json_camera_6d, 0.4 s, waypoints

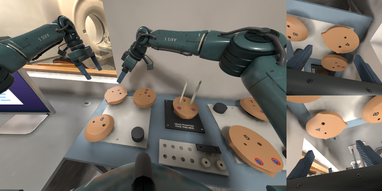R -104 -105 496, -55 57 61, -19 63 -75, 95. L -262 -123 513, 31 76 57, 18 -63 75, 95. Base. Head 0 40. Camera 458, 0 -76 -64
{"right": {"position": [-0.104, -0.105, 0.496], "rotation": [0.815, 0.527, 0.240, -0.187, 0.632, -0.753], "gripper": 0.095}, "left": {"position": [-0.262, -0.123, 0.513], "rotation": [-0.935, 0.130, 0.331, 0.179, -0.632, 0.754], "gripper": 0.095}, "base": [0.000, 0.000, 0.000], "head": [0.001, 0.701]}

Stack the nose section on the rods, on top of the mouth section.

{"right": {"position": [-0.102, -0.026, 0.607], "rotation": [0.816, 0.524, 0.243, -0.182, 0.633, -0.753], "gripper": 0.095}, "left": {"position": [-0.260, -0.045, 0.622], "rotation": [-0.935, 0.130, 0.330, 0.176, -0.638, 0.750], "gripper": 0.095}, "base": [0.000, 0.000, 0.000], "head": [0.001, 0.700]}
